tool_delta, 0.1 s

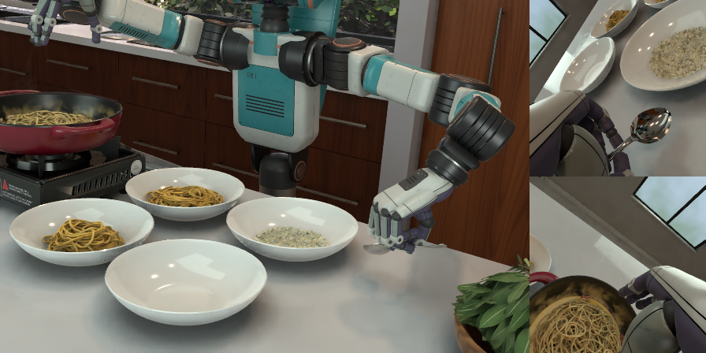R -363 184 1304, 0 100 0, -71 0 -71, 93, tips 15 -10 122, 21 103 119, 4 105 123, -13 105 119, -28 101 98. L 217 422 923, 3 100 -3, 99 -2 14, 0, tips 18 -32 104, 20 -49 107, 5 -30 90, -9 -33 101, -18 -32 71. Camera 490, 2 32 95, 100 -5 0

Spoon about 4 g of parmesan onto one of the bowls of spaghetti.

R501501500 L503493480493515490500t499499499i501504498m500495507r501504495l500500500
